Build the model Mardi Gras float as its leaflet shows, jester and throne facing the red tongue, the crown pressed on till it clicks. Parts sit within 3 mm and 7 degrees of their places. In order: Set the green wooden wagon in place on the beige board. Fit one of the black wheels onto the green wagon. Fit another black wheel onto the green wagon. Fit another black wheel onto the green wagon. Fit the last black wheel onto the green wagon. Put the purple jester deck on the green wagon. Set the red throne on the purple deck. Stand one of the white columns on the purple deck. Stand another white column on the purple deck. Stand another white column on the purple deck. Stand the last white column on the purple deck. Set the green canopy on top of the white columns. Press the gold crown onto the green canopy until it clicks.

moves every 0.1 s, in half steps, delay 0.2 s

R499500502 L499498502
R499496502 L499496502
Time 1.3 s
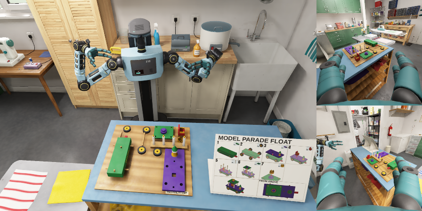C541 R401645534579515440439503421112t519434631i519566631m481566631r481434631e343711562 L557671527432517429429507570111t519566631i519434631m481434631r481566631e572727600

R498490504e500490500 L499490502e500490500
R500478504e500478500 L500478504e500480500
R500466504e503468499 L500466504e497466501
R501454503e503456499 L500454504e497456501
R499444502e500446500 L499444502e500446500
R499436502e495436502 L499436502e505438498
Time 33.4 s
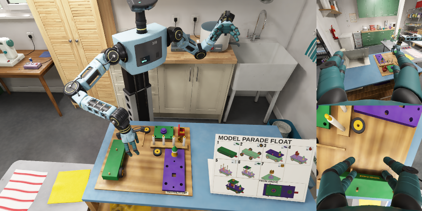C541 R461707409529596497515492401062t519461631i519539631m481539631r481461631e379642454 L590612523473517405404507528111t519566631i519434631m481434631r481566631e569668594

R516506600523470438500
R514512597525472441500
R513516594527472442500
R513520594530470441500
R515526598532470442500
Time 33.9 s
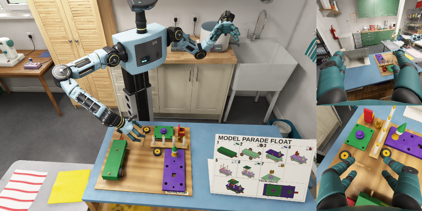C541 R465707433564573522536497407062t519461631i519539631m481539631r481461631e375627456 L590612523473517405404507528111t519566631i519434631m481434631r481566631e569668594

R517536603528476449500
R521544600524482463500
R515550580514488478500
R512548551
R505534525
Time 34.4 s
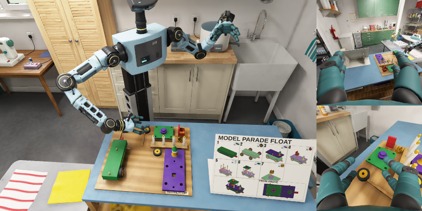C541 R469714454579539547552500414062t519461631i519539631m481539631r481461631e375645460 L590612523473517405404507528111t519566631i519434631m481434631r481566631e569668594

hold
hold
hold
hold
R502520501502502501500
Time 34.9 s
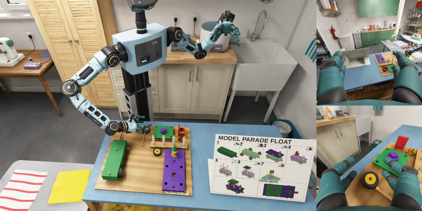C541 R470719458579537549553500415062t519461631i519539631m481539631r481461631e376650461 L590612523473517405404507528111t519566631i519434631m481434631r481566631e569668594

R505540498t500506500i500494500m500494500r500506500
R504552497t500503500i500495500m500496500r500504500
R501548498499502502500t500512498i500481497m500481497r500519497e518536505
R500532500t500505500i500495500m500495500r500505500e511518501
R499516502t500505500i500495500m500495500r500505500
Rt500503500i500495500m500492499r500508499
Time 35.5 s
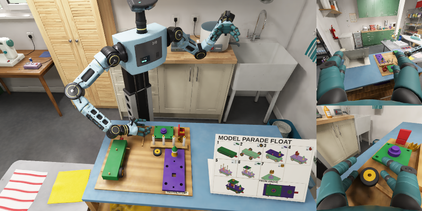C541 R471726458579536549553501415051t519466631i519533631m481533631r481467631e378657463 L590612523473517405404507528111t519566631i519434631m481434631r481566631e569668594

Rt500513497i500480495m500476494r500523494
Rt500521493i500468488m500465487r500535487
Rt500515495i500477491m500469489r500530489
Rt500491503i500515504m500497500r500503500
hold
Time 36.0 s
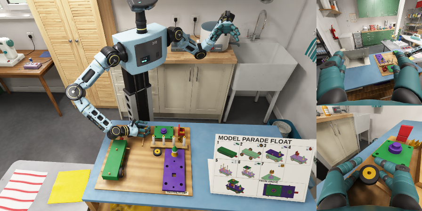C541 R471728458579538548552500415006t519485627i519507625m481529631r481470631e379657462 L590612523473517405404507528111t519566631i519434631m481434631r481566631e569668594

Rr500504500
R497498501m500495500
R497482501r500506500
R496462495499500502500m500493499r500507500
R491450482494504512500
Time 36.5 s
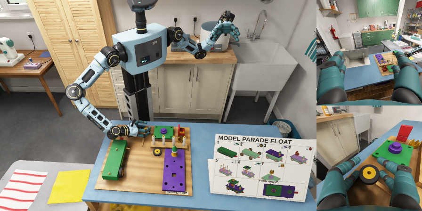C541 R471728458579538548552500415037t519473631i519526631m481531632r481469631e379657462 L590612523473517405404507528111t519566631i519434631m481434631r481566631e569668594

R487448469486510524500m500492499r500508499
R486458461478518538500r500509499
R487470460475522548500m500491498
R490480463476522551500r500510498
R490486463478522552500m500490498r500510498
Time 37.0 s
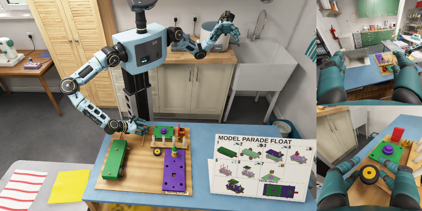C541 R469720452574554539546501411039t519473631i519527631m481531632r481469632e375639458 L590612523474517405404507528111t519566631i519434631m481434631r481566631e569668594

R492490462481522551500m500490498r500511497
R491492460480524553500m500489498
R490496454480526557500r500512497
R488498449481528560500m500488498
R487502446483528563500r500513497
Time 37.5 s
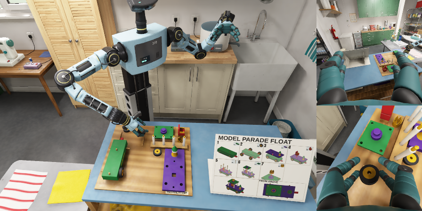C541 R467718445555581520533502406039t519473631i519527631m481530631r481470632e375634456 L590612523474517405404507528111t519566631i519434631m481434631r481566631e569668594

R485504445487528565500m500487497
R485506445489528566500r500514497
R485510445491528567500m500486497
R486514448494528569500m500485497r500515497
R485516450498526566500
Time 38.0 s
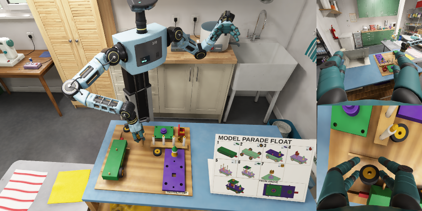C541 R463719432510599502511501401039t519473631i519527631m481530631r481470631e387653452 L590612523474517405404507528111t519566631i519434631m481434631r481566631e569668594

R482522451500524561500m500484496
R480530452501518550500r500516496
R482540464501512534500m500483496
R488542480r500517496
R492532494501500507500m500483496
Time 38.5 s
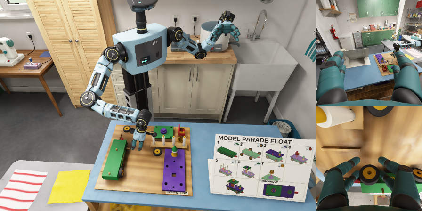C541 R459724420468595503492500400039t519473631i519528631m481530631r481470631e407663447 L590613523474517405404507528111t519566631i519434631m481434631r481566631e569668594

Rm500482496r500518496
hold
Rm500481495r500519495
hold
R496500503m500480495r500520495
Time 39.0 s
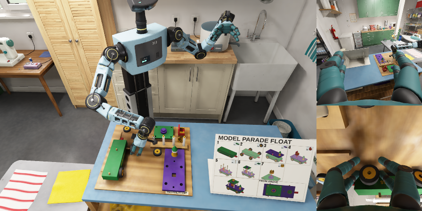C541 R458729418463593503492500400039t519473631i519528631m481530631r481470631e410664447 L590612523473517405404507528111t519566631i519434631m481434631r481566631e569668594

R494502504500502500500
R490504506501502498500
R487504507m500479495r500521494
R486502506
R485500503m500478494r500522494
R484500501
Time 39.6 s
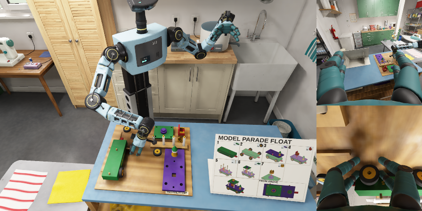C541 R457730419463593504491501400039t519473631i519528631m481530631r481470631e408664448 L590612523473517405404507528111t519566631i519434631m481434631r481566631e569668594

R483500503
R483500503m500477494r500523494
R483500503
R483500503r500524493
R483500503m500476493
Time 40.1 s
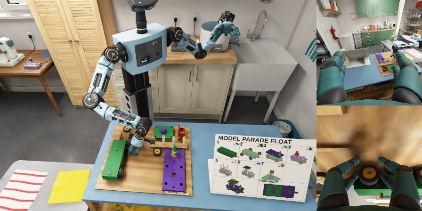C541 R454730419463593504491500400039t519473631i519528631m481530631r481470631e405663448 L590612523473517405404507528111t519566631i519434631m481434631r481566631e569668594

R483502503
R486502502m500475493r500525493
hold
hold
Rm500474492r500526492
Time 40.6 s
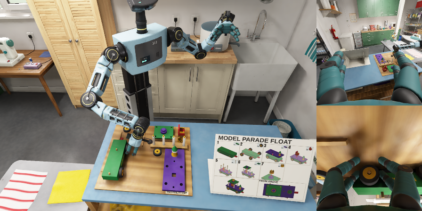C541 R451730419463593504491500400039t519473631i519528631m481530631r481470631e403663449 L590612523473517405404507528111t519566631i519434631m481434631r481566631e569668594

hold
Rt500497500i500503500m500476493r500524493
Rt500488500i500512500m500485496r500515496
Rt500489500i500511500m500487496r500513496
Rm500488497r500511497
Rm500490497r500510497
Rm500491498r500508498
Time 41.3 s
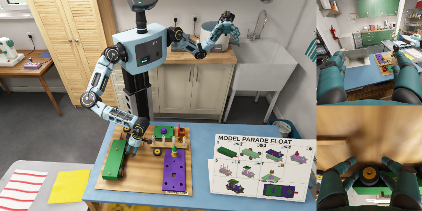C541 R451730419463593504491500400059t519462631i519537631m481530631r481470631e403663449 L590612523473517405404507528111t519566631i519434631m481434631r481566631e569668594

Rm500493498r500507498
Rm500495499r500505499
Rm500496499r500504499
Rm500497499r500502499
Rm500499500r500501500
Rm500500501r500499500
Rm500502500r500498500
Rm500503500r500497500
Rm500504500r500495501
Rm500505500r500494501
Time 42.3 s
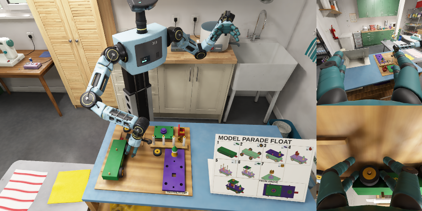C541 R451730419463593504491501400061t519461631i519538631m481532631r481468630e403663449 L590612523473517405404507528111t519566631i519434631m481434631r481566631e569668594

R499498502m500505501
hold
hold
Rm500501500
hold
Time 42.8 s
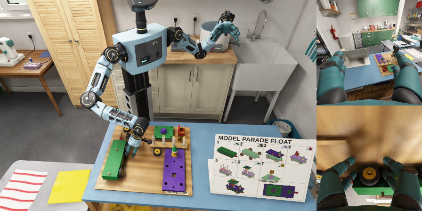C541 R451730419463593504491501400061t519461631i519538631m481539631r481462631e403663449 L590612523473517405404507528111t519566631i519434631m481434631r481566631e569668594

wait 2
R497486501
R499466502500502500500t500502500i500498500m500498500r500502500e496484491
R503440499499512497500t500503500i500495500m500496500r500505500
R507422495498526495500t500501500i500499500m500499500r500501500
R514420489497544492500t500504500i500495500m500495500r500505500
R520430488497558492500t500501500i500501500m500499500r500499500e506476483
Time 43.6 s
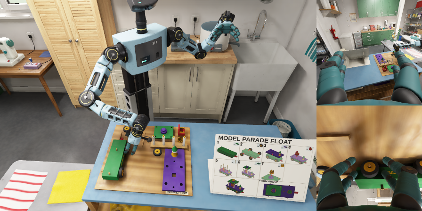C541 R452721419465594505485500401056t519463631i519536631m481537631r481464631e401659447 L590612523473517405404507528111t519566631i519434631m481434631r481566631e569668594

R526446484497568489500e512476481
R532458485495572488500t500499500m500501500e512474481
R537470485492572489500i500501500r500499500e514486487
R540478487492572489500
R542488488491572491500
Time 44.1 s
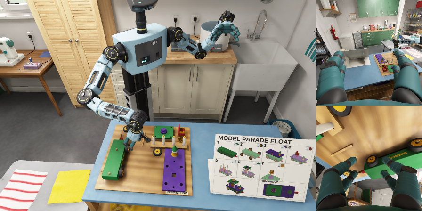C541 R458710416478596516440500420056t519464631i519536631m481536631r481464631e403655444 L590612523474517405404507528111t519566631i519434631m481434631r481566631e569668594

R542494488489572490500
R541502490488572492500
R541506490488572494500
R539510493487572495500
R540512496486572497500
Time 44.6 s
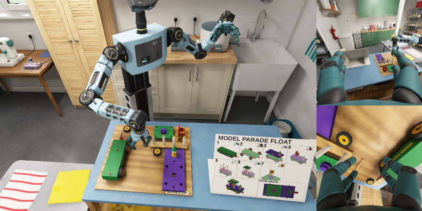C541 R467708413492598518410500457056t519464631i519536631m481536631r481464631e405656444 L590612523473517405404507528111t519566631i519434631m481434631r481566631e569668594

R539514498486572497500
R539516498487572498500
R539520498487570500500
R541520499486568502500e557576542
R541526499487562503500e587608571
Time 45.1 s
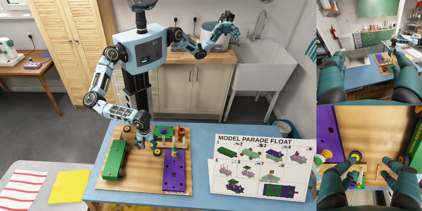C541 R477712412502600509401500516056t519464631i519536631m481536631r481464631e410662445 L590612523474517405404507528111t519566631i519434631m481434631r481566631e569668594

R538538501492554503500e604610587
R528548503494538504500e589576572
R520552506e559544548
R509540505
hold
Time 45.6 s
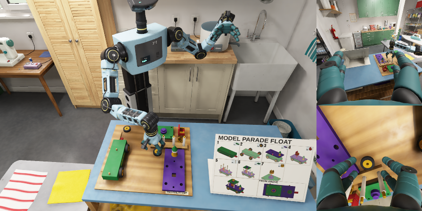C541 R485720411502600503413501549056t519464631i519536631m481536631r481464631e427679459 L590613523474517405404507528111t519566631i519434631m481434631r481566631e569668594

hold
hold
R497500501500500500500
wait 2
R500506500
R502518501503498499500
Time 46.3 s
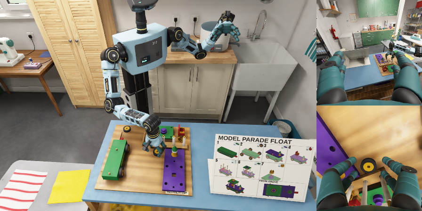C541 R486723412502600502413500550056t519464631i519536631m481536631r481464631e428681461 L590612523473517405404507528111t519566631i519434631m481434631r481566631e569668594

R504530502
R501536503t500502500i500498500m500498500r500502500
R499534502t500505500i500495500m500495500r500505500
R497530501
R497520501t500505500i500495500m500495500r500505500
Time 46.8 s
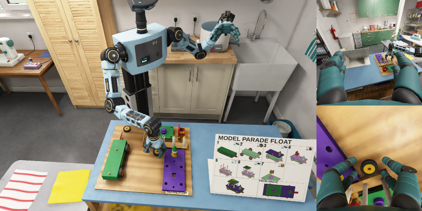C541 R487728412502600503413500549055t519465631i519536631m481535631r481464631e429681461 L590612523473517405404507528111t519566631i519434631m481434631r481566631e569668594

Rt500505500i500495500m500495500r500505500
Rt500502500i500498500m500497500r500503500
R497500501t500507499i500489498m500488498r500512498
Rt500512497i500480495m500478494r500522494
Rt500513496i500479494m500476493r500524493
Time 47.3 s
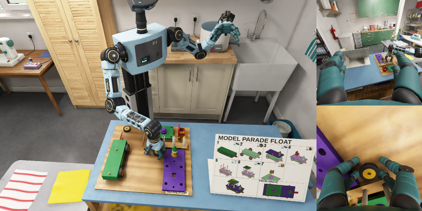C541 R487731412502600503413500549042t519471631i519530631m481531631r481468631e429681462 L590612523473517405404507528111t519566631i519434631m481434631r481566631e569668594

Rt500496501i500505502m500497500r500503500
Ri500512503r500504500
hold
Rm500495500r500506500
Rm500494499
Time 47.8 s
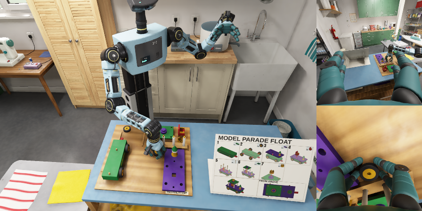C541 R487731412502600503413500549028t519476630i519520630m481531631r481469631e429681462 L590612523473517405404507528111t519566631i519434631m481434631r481566631e569668594

Rr500507499
R496500500m500493499r500508499
hold
Rm500492499r500509499
Rm500492498r500510498
Rm500491498
Rr500511498
Rm500490498
R497494501m500489498r500511498
R497476501r500512498
R490450502497498501500m500488498r500513497
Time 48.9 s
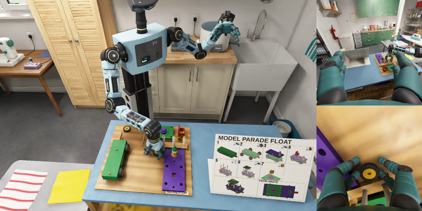C541 R486731412502600503413500549038t519472631i519527631m481531631r481470632e429681462 L590612523473517405404507528111t519566631i519434631m481434631r481566631e569668594

R471426503494492504500
R454412506487482507500m500487497
R440416508478468511500m500486497r500514497e437490491
R435426509469456513500e420486493
R434440511461446514500m500485497e403482500
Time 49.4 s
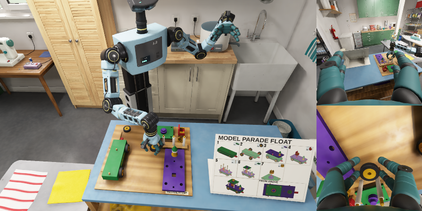C541 R480717412499600496409501541038t519472631i519527631m481531631r481470631e422681461 L590613523473516405404507528111t519566631i519434631m481434631r481566631e569668594

R435450514458442512500r500515497
R435456514455440509500m500484497
R434460516455442504500m500484496r500516496
R435464516457444501500m500483496
R437468517461446498500
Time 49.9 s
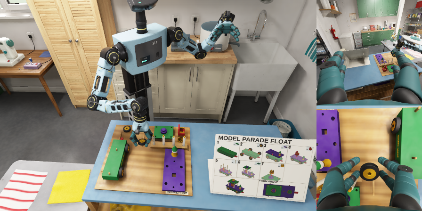C541 R468706413500594466400501504038t519472631i519527631m481530631r481470631e404677462 L590612523473516405404507528111t519566631i519434631m481434631r481566631e569668594

R443472516464450495500m500482496r500517496
R447476516466452492500
R449480517468454488500m500481496
R446482517469454486500m500481495r500518495
R438484516468454484500m500480495e447474661
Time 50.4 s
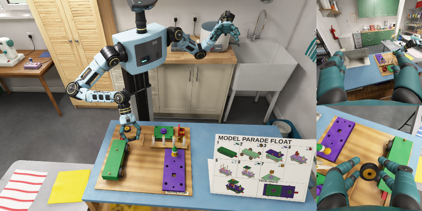C541 R454699416524579443407501463039t519472631i519527631m481530631r481470631e371660478 L590612523473516405404507528111t519566631i519434631m481434631r481566631e569668594

R432486515468454484500r500519495e465472662
R431490512469458482500e477460638
R434492511473462482500m500479495r500520495e489462609
R438496507477466479500e502482589
R440498503480468478500m500478494r500521494e516508573
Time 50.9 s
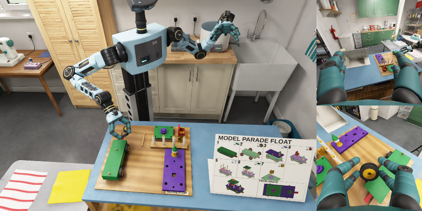C541 R444696419551563441424501435039t519472631i519527631m481530631r481470631e363654503 L590612523473516405404507528111t519566631i519434631m481434631r481566631e569668594

R439502500480468478500e534544565
R438504502481464477500m500477494e558582554
R436508506480458469500r500522494e575606529
R433514508480452465500e565598491
R433524508480448460500m500476493
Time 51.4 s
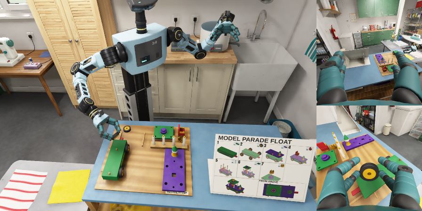C541 R429696420576543451445501417039t519472631i519527631m481530631r481470631e370662521 L590612523473517405404507528111t519566631i519434631m481434631r481566631e569668594

R436536506482448460500r500523493
R442546504486450461500
R450556501490454466500m500475493r500524493
R459568501494462472500
R470576501498472481500e518510390
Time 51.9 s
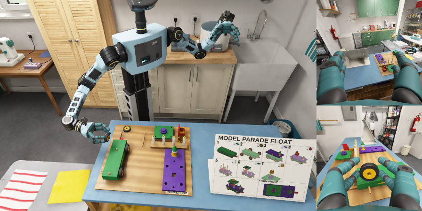C541 R416703422597512479479500402039t519472631i519527631m481530631r481470631e377675505 L590612523473517405404507528111t519566631i519434631m481434631r481566631e569668594

R481582502501482489500m500474492r500525492e520506407
R487578503e524504422
R494568504m500473492r500526492
R498552504501498503500
Rm500473491
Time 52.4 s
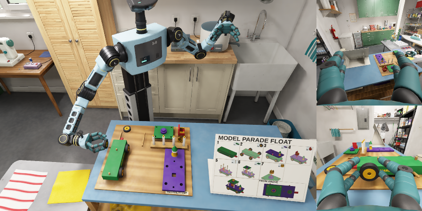C541 R412719422600502491491500400039t519472631i519527631m481530631r481470631e383677486 L590612523473517405404507528111t519566631i519434631m481434631r481566631e569668594

R499514502m500472491r500527492
hold
Rr500527491
Rm500471490r500528491
hold
R502504501
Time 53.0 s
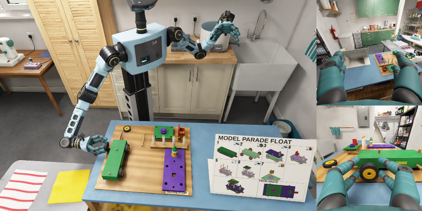C541 R412724422600503492492501400039t519472631i519527631m481530631r481470631e385677482 L590612523473517405404507528111t519566631i519434631m481434631r481566631e569668594

R504508500498502499500m500470490r500529491
R507506499r500529490
R509504500
R512500499m500469489r500530490
R513500500
R513500500
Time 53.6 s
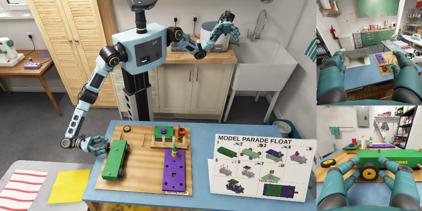C541 R414725422600503491491500400039t519472631i519527631m481530631r481470631e386678482 L590612523473517405404507528111t519566631i519434631m481434631r481566631e569668594

R513500500m500469489r500531489
R513500500m500468489
R515500501r500532489
R516500499m500468488
R513500500
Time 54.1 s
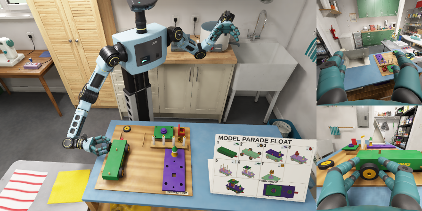C541 R416725422600503491491500400039t519472631i519527631m481529631r481470631e386679484 L590612523473517405404507528111t519566631i519434631m481434631r481566631e569668594

R509500500m500467488r500533488
hold
hold
Rm500466487
Rr500534487
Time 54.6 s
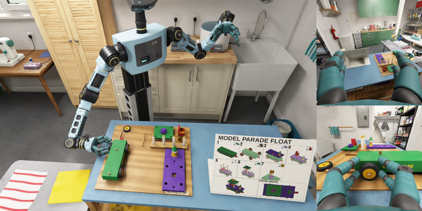C541 R418725422600503491491500400039t519472631i519527631m481529631r481470631e386679485 L590612523473517405404507528111t519566631i519434631m481434631r481566631e569668594

hold
R503500499
R504500500m500465487r500535487
Rm500465486
R504500500t500491500i500509500m500473490r500527490
Rt500489500i500512500m500477492r500524492
Rt500490500m500478493r500522493
Rm500480493r500521493
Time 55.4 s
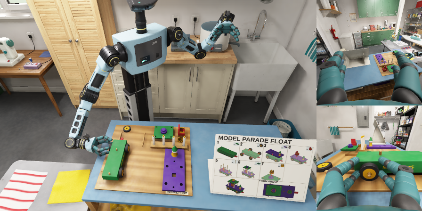C541 R419725421600503491491500400050t519466631i519532631m481529631r481470631e386680485 L590612523473517405404507528111t519566631i519434631m481434631r481566631e569668594

Rm500482494r500519494
Rm500483495r500517495
Rm500485496r500516496
Rm500487496r500514496
Rm500488497r500513497
Rm500490498r500511498
Rm500492498r500510498
Rm500493499r500508499
Rm500495499r500507499
Rm500496500r500505499
Rm500498500r500503499
Rm500499501r500502500
Rm500501500r500501500
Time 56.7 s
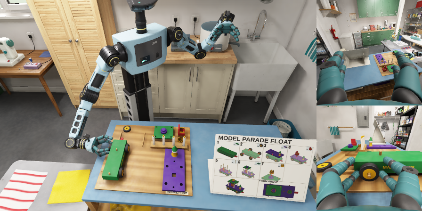C541 R419725421600503491491500400061t519461631i519539631m481531630r481469630e386680485 L590612523473517405404507528111t519566631i519434631m481434631r481566631e569668594

Rm500502500r500499500
Rm500503500r500498500
Rm500505501r500497501
R499500502m500506501r500495501
Rr500495501
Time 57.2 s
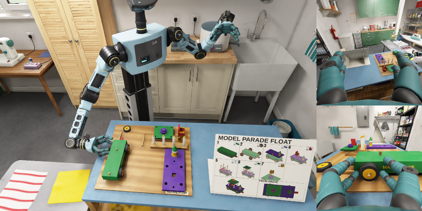C541 R419725421600503491491500400061t519461631i519539631m481534631r481467631e387680485 L590612523473517405404507528111t519566631i519434631m481434631r481566631e569668594

Rm500503500r500495500
hold
hold
R502500501
hold
hold
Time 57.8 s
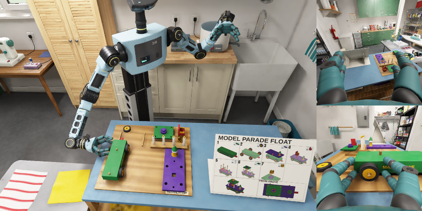C541 R419725421600503491491500400061t519461631i519539631m481539631r481461631e387680485 L590612523473517405404507528111t519566631i519434631m481434631r481566631e569668594

R499498502
hold
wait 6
R495478504
R490456506500498500500
R485428512501494503500
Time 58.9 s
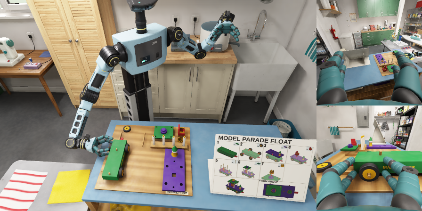C541 R420724421600503491491500400061t519461631i519539631m481539631r481461631e386680486 L590612523473517405404507528111t519566631i519434631m481434631r481566631e569668594

R486414522502490505500
R498412544501480512500e448464554
R516424565501472516500e449460555
R541450591499462520500e458462555
R562476608498458521500e469468552
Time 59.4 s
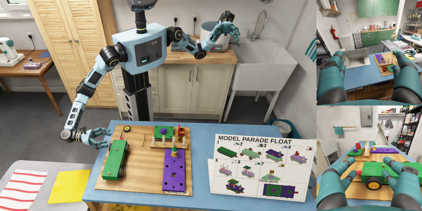C541 R418709426600508498498500400061t519461631i519539631m481539631r481461631e379676494 L590612523473517405404507528111t519566631i519434631m481434631r481566631e569668594

R573504616497454523500
R578524616496454525500
R574542610495458522500
R565554598494466517500
R545560570495476511500
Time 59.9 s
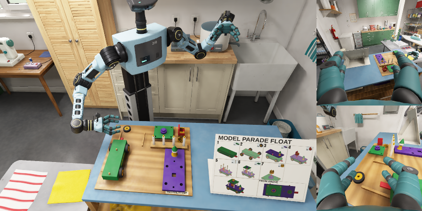C541 R433709452591528530531501405062t519461631i519539631m481539631r481461631e372669506 L590612523474517405404507528111t519566631i519434631m481434631r481566631e569668594

R526556542
R509538518
R501520507
hold
hold
